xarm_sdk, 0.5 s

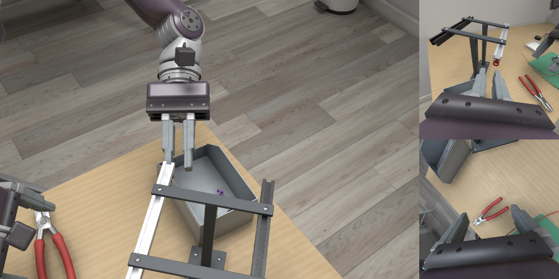R 495 -229 933, 21 35 -91, 28 -92 -29, 94. L 636 -53 967, 32 -85 -41, -94 -32 -8, 18. Camera 784 -414 1481, -18 62 -76, 94 33 5
right.set_servo_cartesian([495.0, -228.9, 933.4, -162.4, -17.0, 11.4])
right.set_gripper_position(850)
left.set_servo_cartesian([635.7, -52.6, 967.0, -169.4, -65.4, -80.8])
left.set_gripper_position(167)

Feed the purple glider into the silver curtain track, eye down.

right.set_servo_cartesian([495.2, -229.5, 933.5, -162.5, -17.2, 11.4])
left.set_servo_cartesian([663.9, -31.2, 916.8, -166.5, -58.7, -43.0])
